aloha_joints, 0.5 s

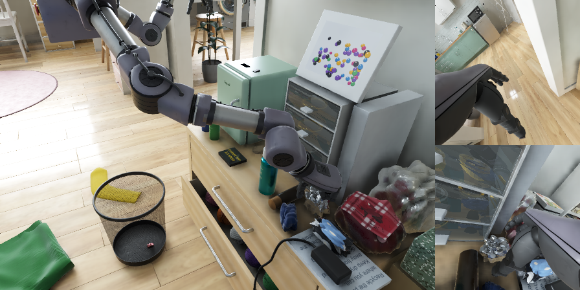R joints 8 58 53 75 -35 -7, 438 -757 502, 19 11 -97, 86 -50 11, 57, tips 15 -3 125, 25 95 126, 5 43 74, -11 40 66, -27 38 59. L joints 45 -6 108 -7 -115 -2, 575 240 796, 0 0 -100, -100 0 0, 96, tips 15 12 123, 26 -105 124, 5 -106 125, -16 -106 122, -40 -102 103. Torso joints 292. Base. Camera -79 -1146 1043, 40 73 -55, 88 -48 0
[0.780, -0.111, 1.880, -0.124, -2.010, -0.038, 1.00, 0.015, 0.012, 0.123, 0.026, -0.105, 0.124, 0.005, -0.106, 0.125, -0.016, -0.106, 0.122, -0.040, -0.102, 0.103, 0.132, 1.004, 0.933, 1.310, -0.610, -0.124, 0.59, 0.015, -0.003, 0.125, 0.025, 0.095, 0.126, 0.005, 0.043, 0.074, -0.011, 0.040, 0.066, -0.027, 0.038, 0.059, 0.292, 0.000, 0.000, 0.000]

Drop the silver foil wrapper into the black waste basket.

[0.780, -0.111, 1.881, -0.122, -2.011, -0.038, 1.00, 0.015, 0.012, 0.123, 0.026, -0.105, 0.124, 0.005, -0.106, 0.125, -0.016, -0.106, 0.122, -0.040, -0.102, 0.103, 0.293, 0.918, 0.729, 1.345, -0.628, -0.361, 0.53, 0.015, 0.002, 0.125, 0.025, 0.090, 0.126, 0.005, 0.043, 0.074, -0.011, 0.040, 0.066, -0.027, 0.037, 0.059, 0.292, 0.000, 0.000, 0.000]
